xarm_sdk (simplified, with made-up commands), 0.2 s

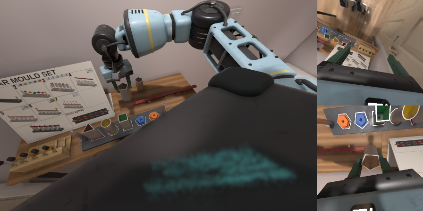R 502 -118 177, 0 -1 -100, 10 100 -1, 47. L 297 314 458, 0 0 -100, 0 100 0, 110. Base. Head -36 55. Camera 114 -42 546, 47 -33 -82, -58 -81 0
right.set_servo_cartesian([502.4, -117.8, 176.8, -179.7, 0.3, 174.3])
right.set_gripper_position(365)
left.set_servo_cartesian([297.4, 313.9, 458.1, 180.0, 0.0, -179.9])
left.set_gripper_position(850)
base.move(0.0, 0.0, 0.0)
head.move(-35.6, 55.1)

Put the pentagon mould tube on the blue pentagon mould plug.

right.set_servo_cartesian([455.5, -119.9, 154.8, -180.0, -0.1, 178.3])
right.set_gripper_position(295)
left.set_servo_cartesian([297.2, 313.9, 458.1, 179.9, 0.0, -179.9])
base.move(0.1, 0.1, 0.0)
head.move(-35.5, 55.1)
